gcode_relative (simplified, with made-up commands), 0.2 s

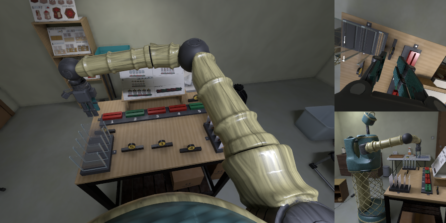R 744 166 175, 1 0 -100, 99 -16 1, 30. Base. Head -19 44. Camera 128 -27 672, 68 -23 -69, -32 -95 0

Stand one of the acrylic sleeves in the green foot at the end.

G91 G1 X-21.8 Y10.0 Z11.0
